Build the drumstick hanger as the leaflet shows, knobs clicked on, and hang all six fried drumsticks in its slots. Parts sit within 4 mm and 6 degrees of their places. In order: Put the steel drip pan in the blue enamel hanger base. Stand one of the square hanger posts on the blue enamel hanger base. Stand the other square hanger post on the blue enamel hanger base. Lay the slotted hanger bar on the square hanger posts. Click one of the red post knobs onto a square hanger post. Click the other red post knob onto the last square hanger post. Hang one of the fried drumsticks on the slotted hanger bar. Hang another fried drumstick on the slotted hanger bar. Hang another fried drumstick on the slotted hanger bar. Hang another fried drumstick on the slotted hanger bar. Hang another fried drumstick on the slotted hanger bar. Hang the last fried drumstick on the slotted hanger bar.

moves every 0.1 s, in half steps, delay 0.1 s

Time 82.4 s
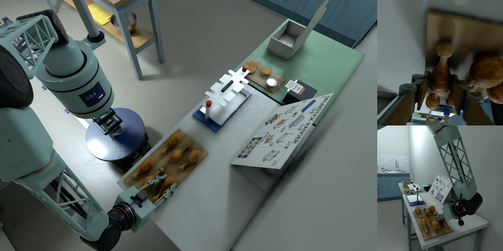C562 R477727302547568557423500564043e412569309

R500446515495496506490
R501436525493492510500
R502442537490486517500
R503456545488480524500
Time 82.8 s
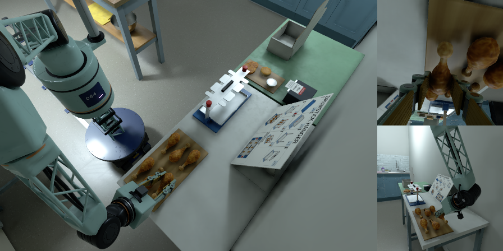C562 R477718304544571555422500562042e412559315

R505472553488478531500
R506482557487480533500
R505488555485480534500
R505490555484480532500
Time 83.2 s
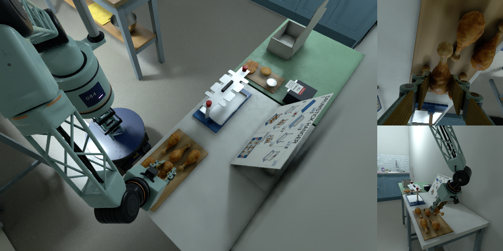C562 R477711315523582552415491553042e421546330

R507492554482482532500
R508494556480482531500
R509494554478482531500
R509492554477482529500
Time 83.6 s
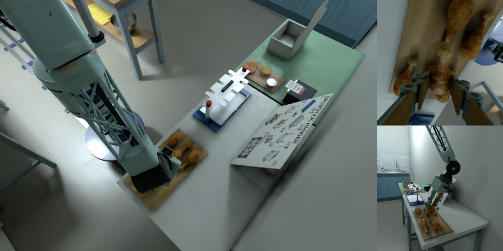C562 R478709326499591542413479544042e432539346

R511494553477482528500
R510494555476482526500
R512496555474482524500
R511494553473480522500
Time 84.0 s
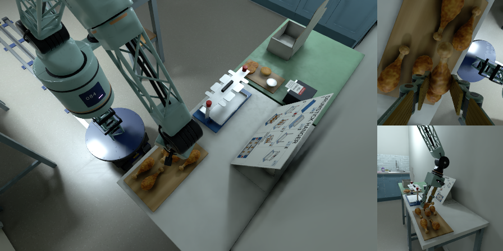C562 R480708338477594524413469538042e444534363

R511494553471480521500
R511494553470480519500
R512496555471480517500
R514496554471480515500
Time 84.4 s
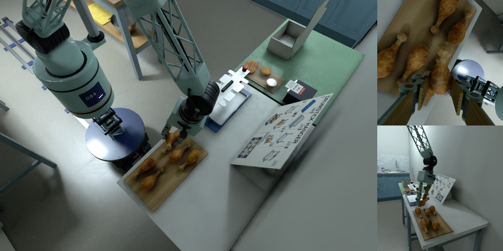C562 R482707349463593500412465533042e454532382

R514496554470478511500
R514494554469476509500
R514496554471476506500
R514496554471476506500
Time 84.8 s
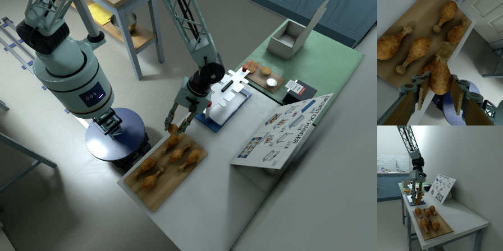C562 R484706360458587474410465526042e462531402

R516498556472476504500
R519498557473474501500
R519498557475472499500
R519498557476472496500
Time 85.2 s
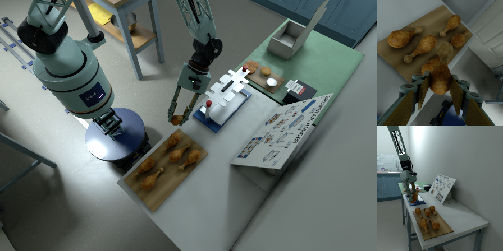C562 R487705372464578450407468517042e468532422

R520500557477472494500
R523502560481470491500
R526502561483470490500
R530504560484468488500
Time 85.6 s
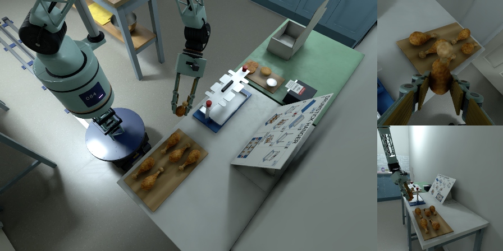C562 R492705385481569431403474501042e471534442

R536510558488468487500
R540514559492468486500
R548518557497468484500
R553522555503468480500
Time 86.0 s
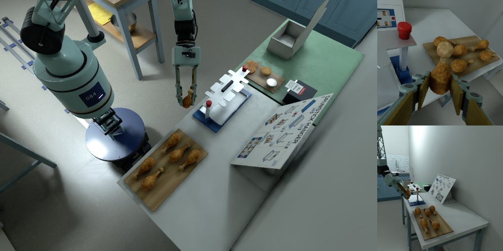C562 R499707397504563422404482480042e473538459

R556524548507470481500
R555522540511474482500
R552518529510482485500
R547514520509488487500
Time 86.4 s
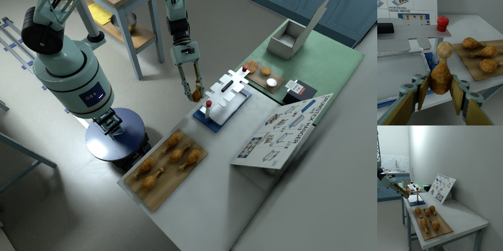C562 R510712409528563427408495460042e474541467

R539510512506492492500
R526506505
R513504501
hold
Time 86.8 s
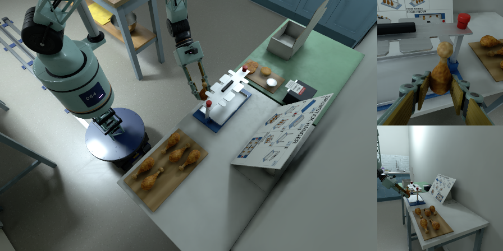C562 R519715412536564432411503455042e476543467

hold
R500498500
R501498498
R508500491
